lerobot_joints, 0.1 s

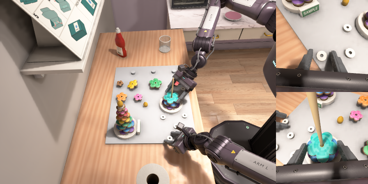R joints 97 47 -117 118 -26 -27 -71, 527 -56 83, 57 41 -71, 59 -81 0, 74. L joints 91 58 -123 109 -13 -13 -91, 552 148 25, 55 -45 -71, -64 -77 0, 44. Torso joints 627. Camera 626 551 856, 8 -63 -77, -100 -4 -7
{"right_j1.pos": 96.6, "right_j2.pos": 47.4, "right_j3.pos": -117.2, "right_j4.pos": 118.0, "right_j5.pos": -26.0, "right_j6.pos": -27.2, "right_j7.pos": -70.6, "right_grip.pos": 67, "left_j1.pos": 91.3, "left_j2.pos": 58.1, "left_j3.pos": -122.9, "left_j4.pos": 108.7, "left_j5.pos": -13.4, "left_j6.pos": -12.5, "left_j7.pos": -90.9, "left_grip.pos": 40, "t1.pos": 626.9}

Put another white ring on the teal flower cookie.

{"right_j1.pos": 96.6, "right_j2.pos": 47.7, "right_j3.pos": -117.3, "right_j4.pos": 117.9, "right_j5.pos": -25.7, "right_j6.pos": -26.6, "right_j7.pos": -71.2, "right_grip.pos": 83, "left_j1.pos": 91.3, "left_j2.pos": 57.9, "left_j3.pos": -122.8, "left_j4.pos": 108.6, "left_j5.pos": -13.6, "left_j6.pos": -12.5, "left_j7.pos": -90.8, "left_grip.pos": 18, "t1.pos": 626.7}
